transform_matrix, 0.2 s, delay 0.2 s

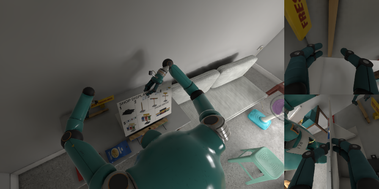R 425 -128 294, -32 79 -53, 86 1 -51, 0, tips 0 -6 145, 12 6 146, -12 8 146. L 589 294 87, 0 38 -92, -100 -2 -1, 47, tips 0 33 145, 12 -32 147, -12 -32 147. Base. Camera 45 200 968, 47 -35 -81, -50 -86 9
right matrix: 0.395 0.862 -0.317 0.425 0.617 0.007 0.787 -0.128 0.681 -0.506 -0.529 0.294; gripper: 0.000; thumb: 0.000 -0.006 0.145; index: 0.012 0.006 0.146; middle: -0.012 0.008 0.146
left matrix: 0.022 -1.000 0.004 0.589 -0.924 -0.018 0.381 0.294 -0.381 -0.012 -0.925 0.087; gripper: 0.047; thumb: 0.000 0.033 0.145; index: 0.012 -0.032 0.147; middle: -0.012 -0.032 0.147
base: 0.000 0.000 0.000

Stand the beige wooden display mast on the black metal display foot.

right matrix: 0.397 0.861 -0.319 0.425 0.616 0.007 0.787 -0.128 0.680 -0.509 -0.528 0.295; thumb: 0.000 0.020 0.126; index: 0.012 -0.015 0.134; middle: -0.012 -0.016 0.133
left matrix: 0.010 -0.999 0.030 0.589 -0.923 0.002 0.386 0.300 -0.386 -0.032 -0.922 0.037; gripper: 0.024; thumb: 0.000 0.017 0.141; index: 0.012 -0.018 0.144; middle: -0.012 -0.018 0.144
